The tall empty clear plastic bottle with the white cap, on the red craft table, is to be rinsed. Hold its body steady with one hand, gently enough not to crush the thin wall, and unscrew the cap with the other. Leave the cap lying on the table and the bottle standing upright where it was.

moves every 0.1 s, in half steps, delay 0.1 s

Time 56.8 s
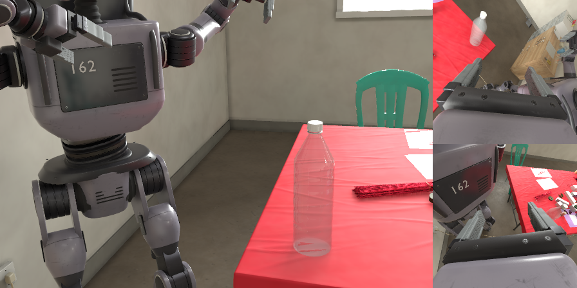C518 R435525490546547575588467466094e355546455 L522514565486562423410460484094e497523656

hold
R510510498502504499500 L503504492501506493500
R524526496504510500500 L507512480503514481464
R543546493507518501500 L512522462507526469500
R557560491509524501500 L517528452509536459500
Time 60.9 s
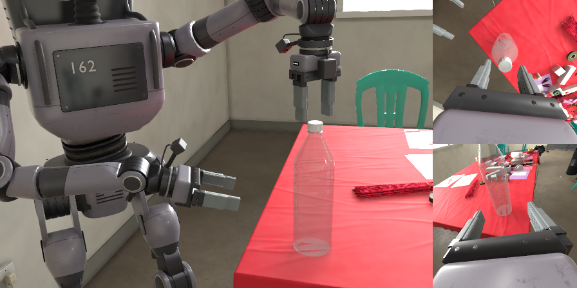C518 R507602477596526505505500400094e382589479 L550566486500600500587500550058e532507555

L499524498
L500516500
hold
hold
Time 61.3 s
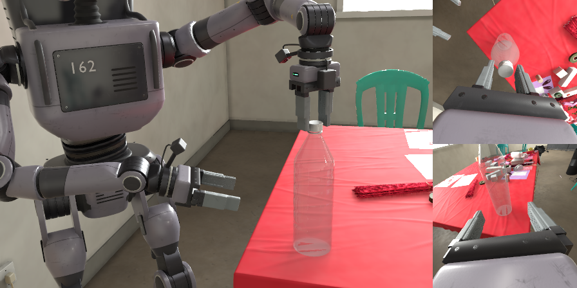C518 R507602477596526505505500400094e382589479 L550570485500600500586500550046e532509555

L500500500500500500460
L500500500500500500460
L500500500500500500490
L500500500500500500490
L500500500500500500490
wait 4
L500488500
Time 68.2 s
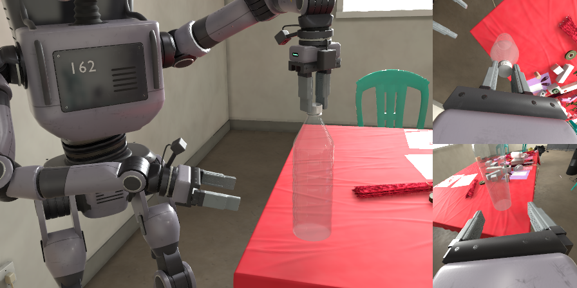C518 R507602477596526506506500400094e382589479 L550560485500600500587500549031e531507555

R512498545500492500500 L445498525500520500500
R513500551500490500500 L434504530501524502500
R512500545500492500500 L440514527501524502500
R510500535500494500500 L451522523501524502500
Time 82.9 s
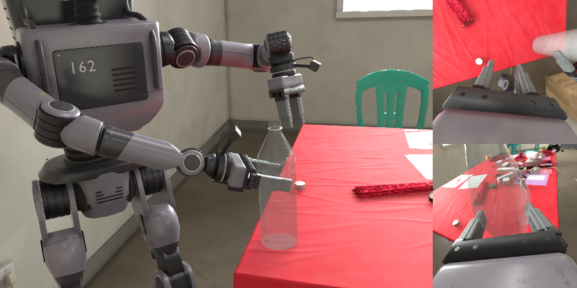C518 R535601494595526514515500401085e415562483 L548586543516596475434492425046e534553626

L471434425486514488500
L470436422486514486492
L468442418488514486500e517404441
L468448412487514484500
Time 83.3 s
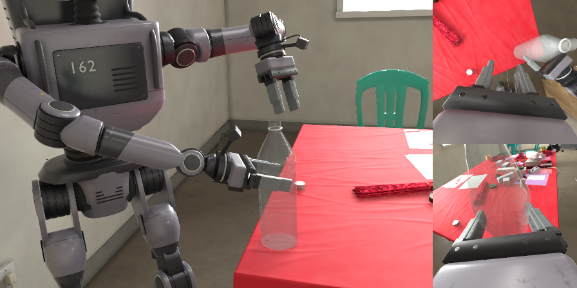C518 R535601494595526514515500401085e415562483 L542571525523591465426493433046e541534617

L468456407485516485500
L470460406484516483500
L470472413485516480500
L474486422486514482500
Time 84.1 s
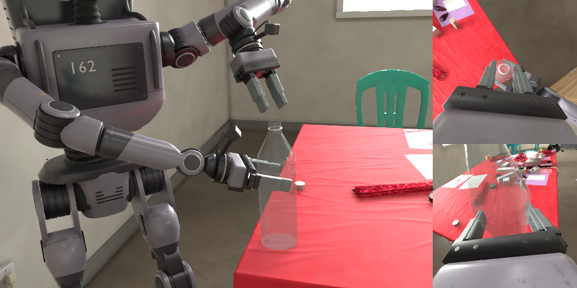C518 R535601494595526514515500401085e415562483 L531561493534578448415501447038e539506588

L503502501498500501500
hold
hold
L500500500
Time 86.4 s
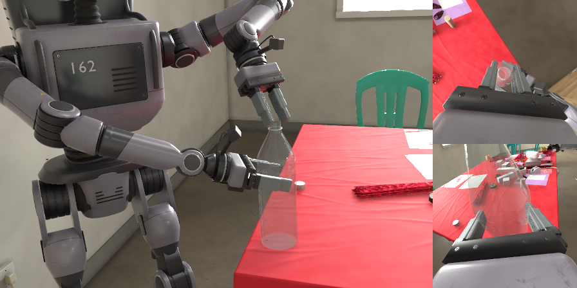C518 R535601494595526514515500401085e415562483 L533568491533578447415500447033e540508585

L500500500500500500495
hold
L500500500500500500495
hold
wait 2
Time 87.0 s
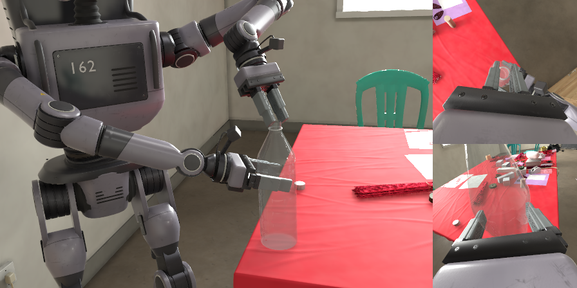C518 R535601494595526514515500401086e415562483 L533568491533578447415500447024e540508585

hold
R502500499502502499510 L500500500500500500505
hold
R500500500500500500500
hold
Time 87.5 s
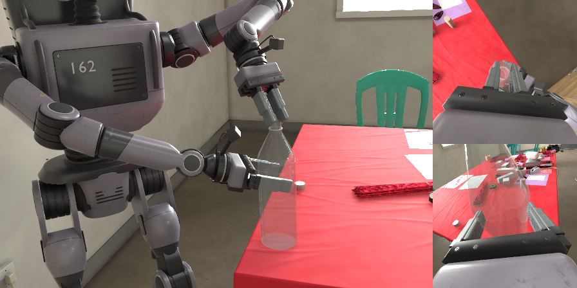C518 R535601494596526514514500401094e414562483 L533568491533578447415500447023e540508585

R491500499
R475502497
R455502495 L502490499e501504502
R438496491 L506474498e500500504
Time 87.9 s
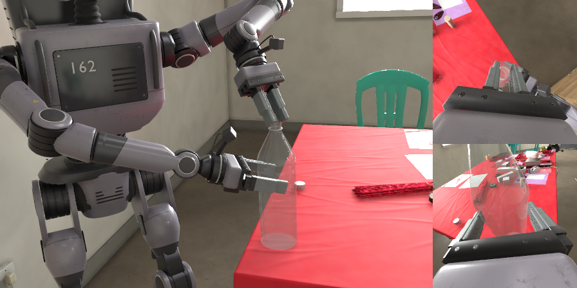C518 R531601494595526514515500401094e411565481 L533568491533578447415500447024e540508585

R426492490 L520462492500498500500
R420488490 L541456483500494500500
R422488489 L555468477500492500500
R432486492 L561488475500494500500
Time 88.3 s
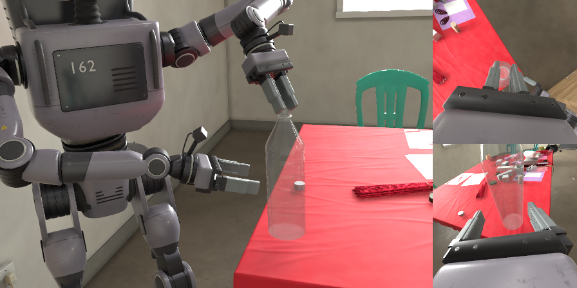C518 R515599491596526514514499401094e393579476 L539560488534578448417500445024e540506586

R446486494 L556510479499496498500
R460486497 L545524483499496498500
R473490498 L531532487500496500500
L520534492
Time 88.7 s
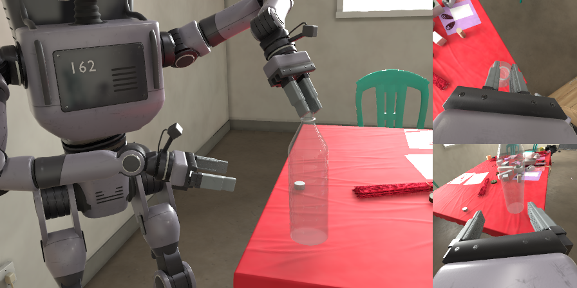C518 R503596489596526514514499401094e380583472 L550563484536578449419500442024e540507583

R498500501 L511532495
L504524498
L500516500
hold
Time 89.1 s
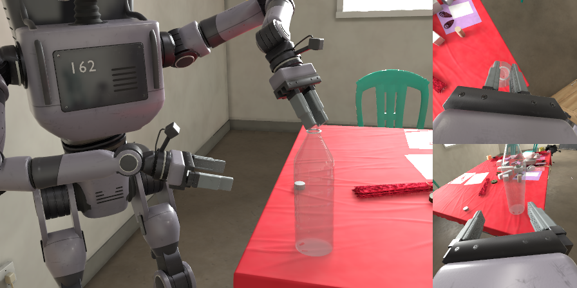C518 R503596489596526514515500401094e378583472 L552568483537578449419500441024e540509581

hold
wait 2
L500504500501500502516
L500500500501500502526
hold
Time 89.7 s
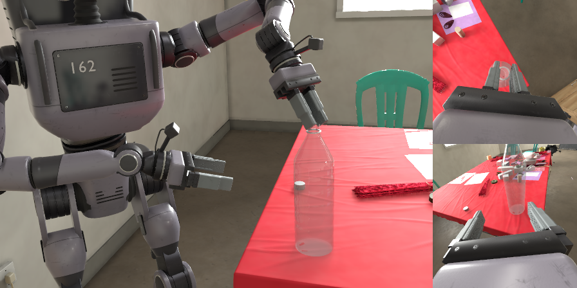C518 R503596489596526514515500401094e379583472 L552568483537578449419500442024e540509581

hold
hold
L499496503
L494482511e502502514
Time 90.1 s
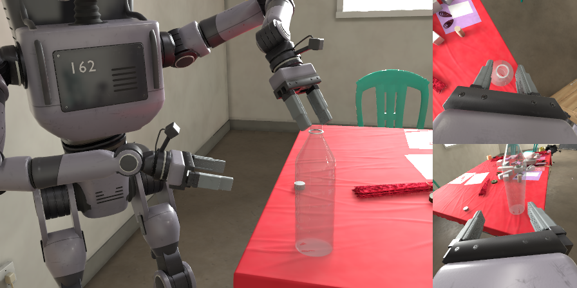C518 R503596489596526514515500401094e379583472 L552568483536578450419500442050e540509581

L483466522e500498526
L469456541e500494541
L458452556e498494553
L454458562e499500555
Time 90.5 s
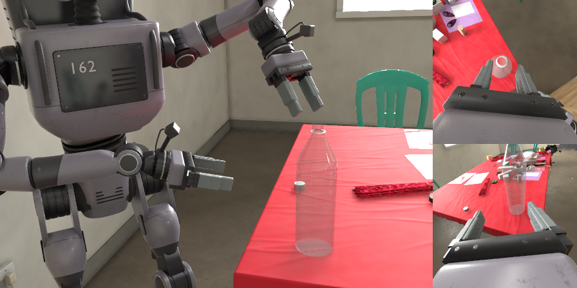C518 R503596489596526514515500401094e379583472 L547561490536578449419500442050e541509586

L456468560500498500500e499506550
L464478550e498508538
L472486538
L485492521502500499500
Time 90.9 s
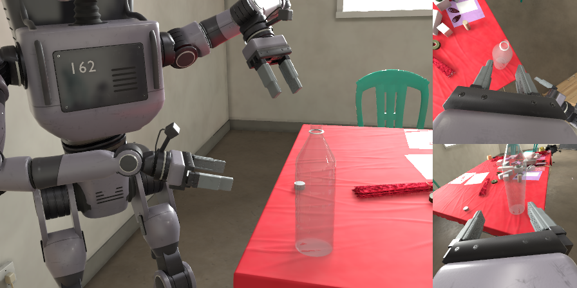C518 R503596489596526514515500401094e379583472 L538554501537578449419499441050e540510597

hold
hold
hold
hold
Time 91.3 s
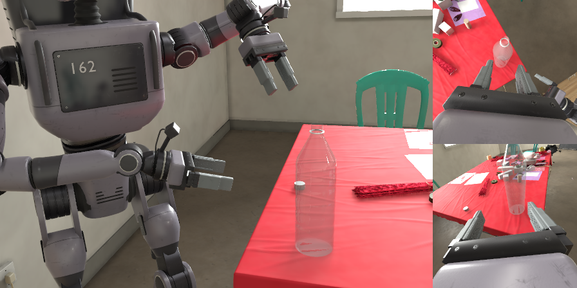C518 R503596489596526514515500401094e379583472 L537553503537578450419500441050e540510599

hold
hold
hold
hold
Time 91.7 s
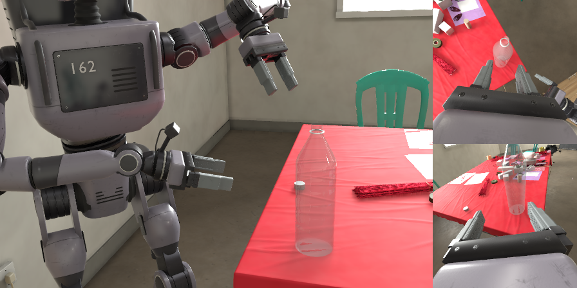C518 R503596489596526514515500401094e379583472 L537553503537578450419500441050e540510599

hold
hold
hold
hold
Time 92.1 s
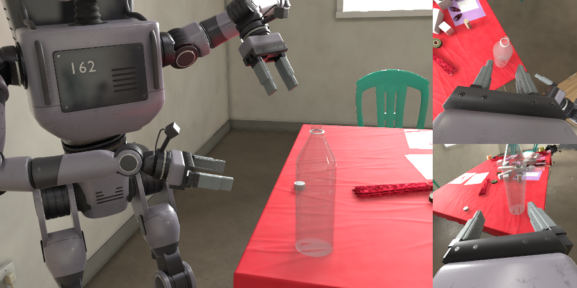C518 R503596489596526514515500401094e379583472 L537553503537578450419500441050e540510599

done
